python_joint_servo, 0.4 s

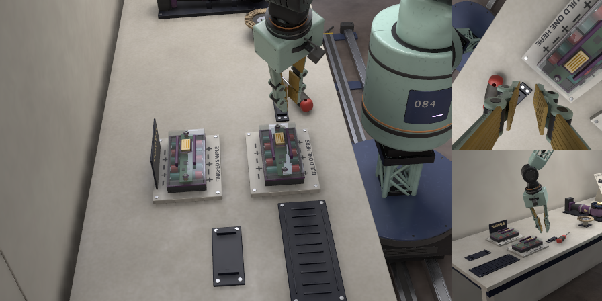R joints 47 23 123 -13 46 110, 351 -424 103, -26 3 -96, 53 -83 -17, 26. Torso joints 39. Camera 1418 -556 933, -74 -1 -68, 4 100 -6
arm.servo_j([0.814, 0.408, 2.145, -0.235, 0.811, 1.925])
arm.gripper.move(0.026)
torso.move(0.039)

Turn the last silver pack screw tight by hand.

arm.servo_j([0.745, 0.456, 2.134, -0.361, 0.932, 1.396])
arm.gripper.move(0.031)
